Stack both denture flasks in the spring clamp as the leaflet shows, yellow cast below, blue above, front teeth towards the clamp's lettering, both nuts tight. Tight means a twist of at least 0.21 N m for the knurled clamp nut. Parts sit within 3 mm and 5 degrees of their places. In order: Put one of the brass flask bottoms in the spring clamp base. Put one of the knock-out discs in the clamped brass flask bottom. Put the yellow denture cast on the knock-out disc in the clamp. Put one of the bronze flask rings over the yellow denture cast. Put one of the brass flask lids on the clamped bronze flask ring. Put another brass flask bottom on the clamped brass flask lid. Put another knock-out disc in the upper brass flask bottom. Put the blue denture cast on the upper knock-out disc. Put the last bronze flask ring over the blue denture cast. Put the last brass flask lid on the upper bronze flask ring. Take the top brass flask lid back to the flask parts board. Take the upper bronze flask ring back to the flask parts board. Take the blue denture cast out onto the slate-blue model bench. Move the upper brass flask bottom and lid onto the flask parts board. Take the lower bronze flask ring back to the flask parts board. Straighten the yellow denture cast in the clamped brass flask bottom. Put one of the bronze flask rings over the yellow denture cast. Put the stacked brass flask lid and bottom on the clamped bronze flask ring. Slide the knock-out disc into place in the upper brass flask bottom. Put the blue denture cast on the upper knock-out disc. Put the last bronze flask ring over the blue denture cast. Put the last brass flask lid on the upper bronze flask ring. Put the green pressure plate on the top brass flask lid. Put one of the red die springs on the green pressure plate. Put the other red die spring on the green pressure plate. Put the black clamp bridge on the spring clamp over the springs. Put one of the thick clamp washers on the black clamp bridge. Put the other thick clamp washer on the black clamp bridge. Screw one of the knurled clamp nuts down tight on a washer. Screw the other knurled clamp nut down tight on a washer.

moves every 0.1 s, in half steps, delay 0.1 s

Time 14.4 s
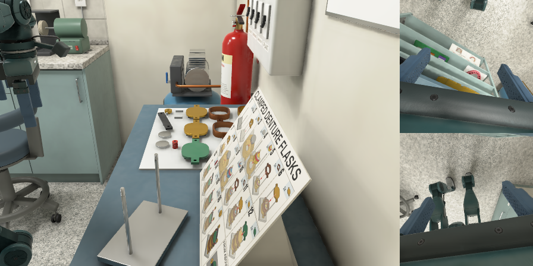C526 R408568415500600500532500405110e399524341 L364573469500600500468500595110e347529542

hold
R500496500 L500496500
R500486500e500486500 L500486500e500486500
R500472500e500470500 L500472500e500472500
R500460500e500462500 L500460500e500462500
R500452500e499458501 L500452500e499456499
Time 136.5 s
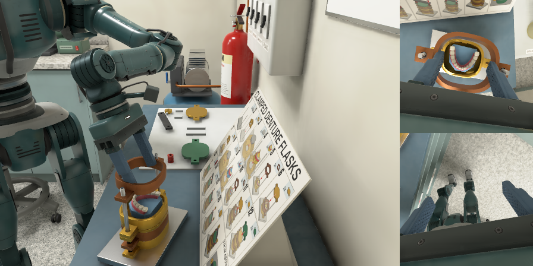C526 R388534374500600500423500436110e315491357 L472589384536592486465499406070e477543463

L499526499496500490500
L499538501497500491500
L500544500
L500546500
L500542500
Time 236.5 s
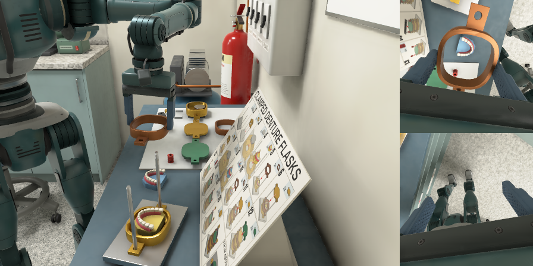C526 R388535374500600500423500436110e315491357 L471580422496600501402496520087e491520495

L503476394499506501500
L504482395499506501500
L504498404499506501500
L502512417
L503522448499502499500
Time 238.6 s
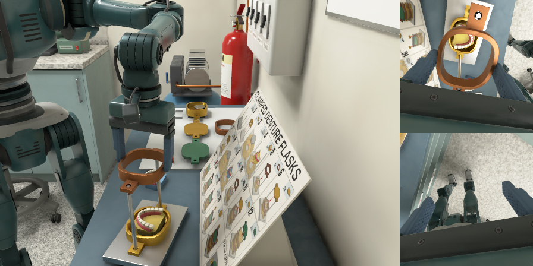C526 R388535374500600500423500436110e315491357 L473585386496600501404496527087e479523460

L501516499
L501508499
hold
L501498501
hold
L501500501
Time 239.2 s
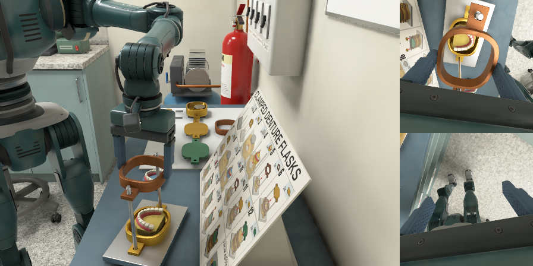C526 R388535374500600500423500436110e315491357 L473588386496600501404496528087e479525460

L500510500500500497500
L499526501497500494500
L499546501
L499560499
L499566499
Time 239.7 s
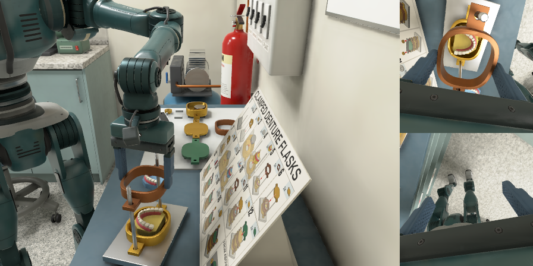C526 R388535374500600500423500436110e315491357 L473596386499600500404499528087e479528460

L499566499
L500566500
L500562500500498500500
L500540500
L500518500
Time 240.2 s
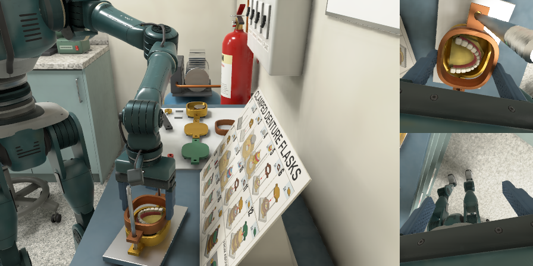C526 R388535374500600500423500436110e315491357 L473615386498600501404498527087e475537458

L501506499
L500504500
hold
hold
L500504500501500501510
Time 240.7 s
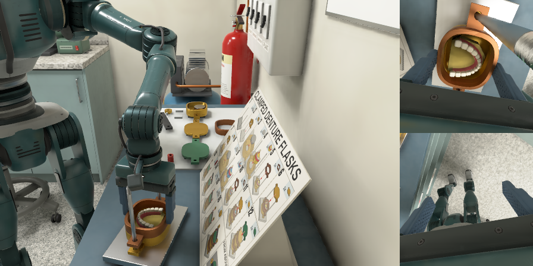C526 R388534374500600500423500436110e315491357 L473616386499600500404499527087e475539458

L500504500501500501508
L500504500
hold
L499494501
L499482501
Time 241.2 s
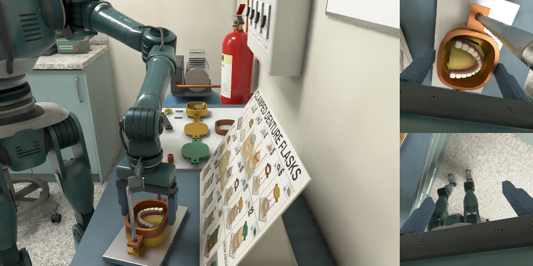C526 R388535374500600500423500436110e315491357 L473617386499600501404499528095e474539457

L503462506
L504438516e525460521
L506430536499498499500
L510436564500496500500
L514452585500496500500
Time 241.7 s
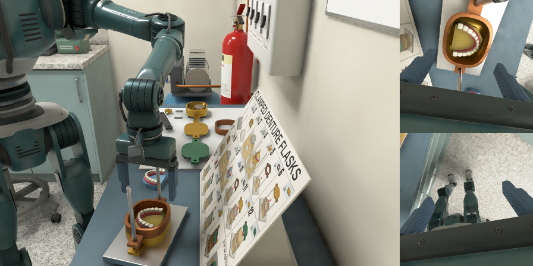C526 R388535374500600500423500436110e315491357 L474603392499600500404499526095e480531463

L515468595500496500500
L515482601501496501500
L516490602503496500500
L517496604503496500500
L516502605501496501500
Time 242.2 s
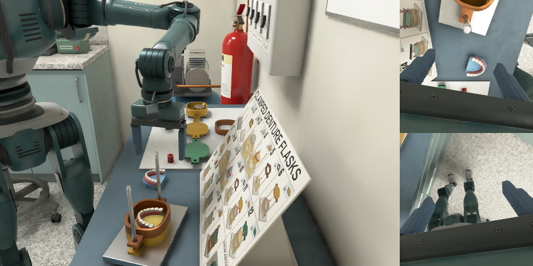C526 R388535374500600500423500436110e315491357 L478596419500600500403500522095e490526489

L516506605500494500500
L516506602500494500500
L516508600500494500500
L516510602503494500500
L516512602503496500500
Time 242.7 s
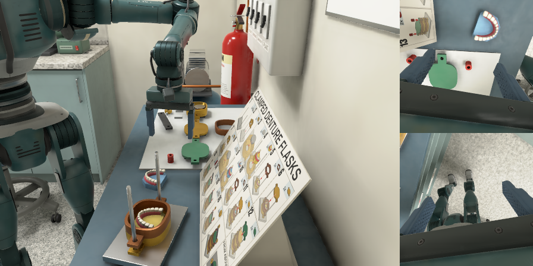C526 R388535374500600500423500436110e315491357 L482597448500600499401500517095e489524518

L516514600500496500500
L516514600500494500500
L516514600500494500500
L516516600500494500500
L516516600501494499500
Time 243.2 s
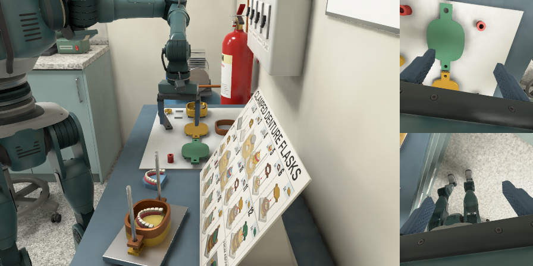C526 R388535374500600500423500436110e315491357 L486601476499600500401500512095e478521544

L516516600501494499500e442484567
L516518600500494500500e438486563
L518518598500494500500
L516518600500494500500
L516518600
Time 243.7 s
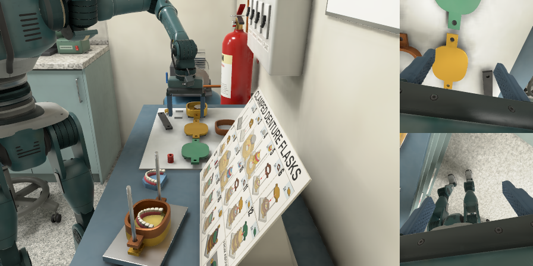C526 R388534374500600500423500436110e315491357 L490606505500600500400500507095e462516562

L519518600500496500500
L519518600500494500500e455488525
L516518600501494499500e460490521
L516518600501496499500e463494518
L517518601500496500500
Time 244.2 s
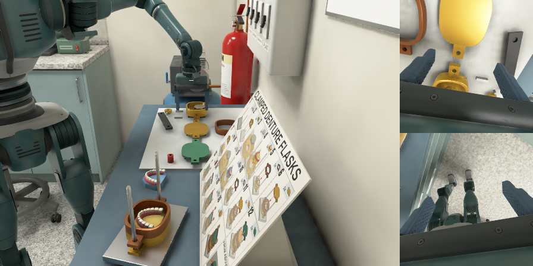C526 R388534374500600500423500436110e315491357 L494611533500600500400500502095e448511571

L516514594500496500500
L515512587
L513508570501498499500
L508504547
L503502524500498500500e493508504
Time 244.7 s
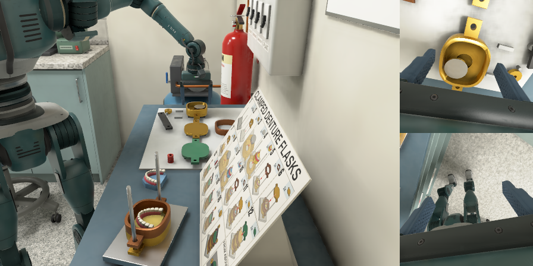C526 R388534374500600500423500436110e315491357 L498614556500600500400500500095e443511573

L503500509
hold
hold
hold
L499510499500502500506
L499522499
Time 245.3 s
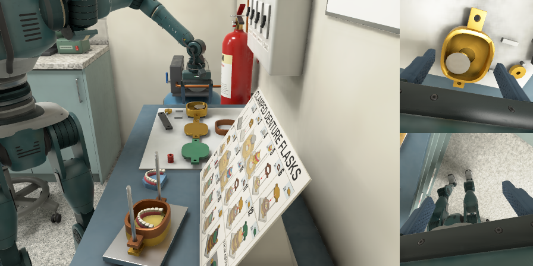C526 R388535374500600500423500436110e315491357 L498614558500600500400500499095e442512574

L499534499501502499500
L500540497
L500534500500500500500
L500524500
L500512500
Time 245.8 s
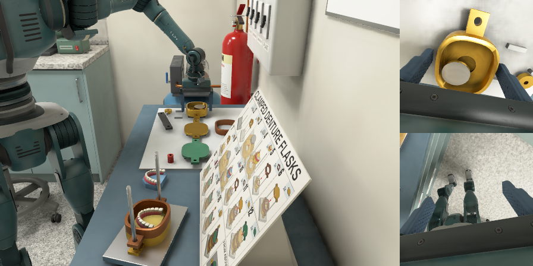C526 R388535374500600500423500436110e315491357 L498622558500600501400500501101e446514572

hold
hold
hold
L500500500500500500460
L500500500500500500460
L500500500500500500460
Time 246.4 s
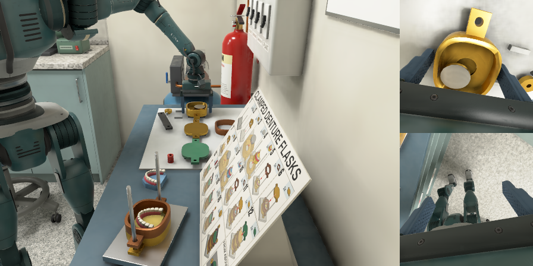C526 R388535374500600500423500436110e315491357 L498624558500600500400500500095e447515571

L500500500500500500460
L500500500500500500490
L500500500500500500490
L500492497500500500490
L499480496e483498508
L497464479
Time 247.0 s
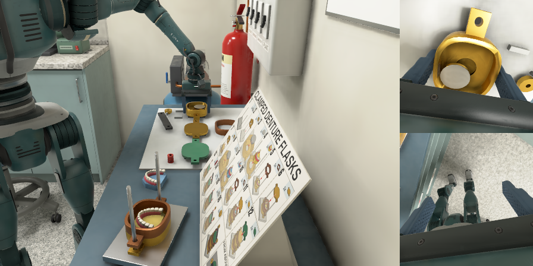C526 R388535374500600500423500436110e315491357 L497624558500600500400500501088e447515571

L492448447500502500500
L486444420500504500500
L485440407500504500500
L482446402500504500500e507490496
L483452399500504500500e517504492
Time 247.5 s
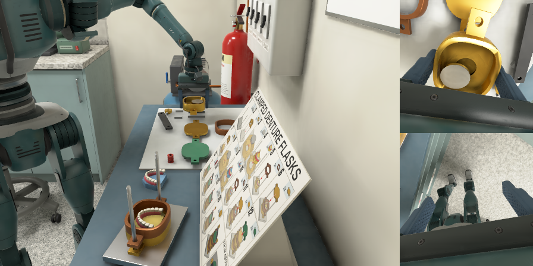C526 R388534374500600500423500436110e315491357 L495611539500600500400500503088e445510572

L484456398500506500500e525508488
L483458399500506500500e532508484
L480460399500506503500e539512480
L483460396499506501500e549516471
L481462397e554520464
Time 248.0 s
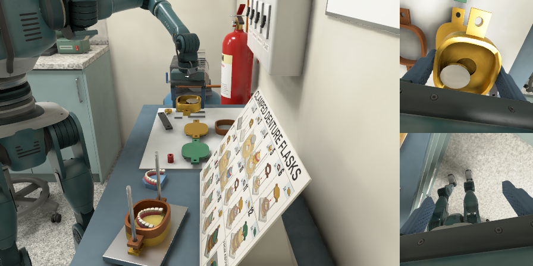C526 R388535374500600500423500436110e315491357 L491601511499600501400499507088e453512568

L483462396500506500500e561520454
L483462396500506500500e564520443
L481464397500506500500
L481464397499506501500
L483464396499506501500
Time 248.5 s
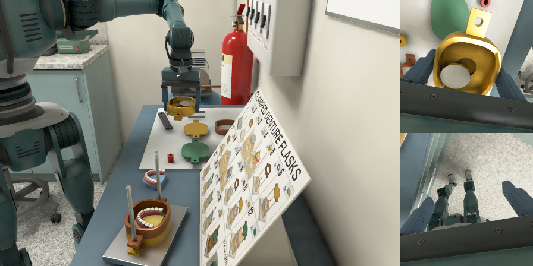C526 R388535374500600500423500436110e315491357 L486593482498600501401498512088e471518554

L483466396501506501500
L483468396500506500500
L483466396499506501500e545506401
L481468397499506501500e538498397
L483468396500506500500
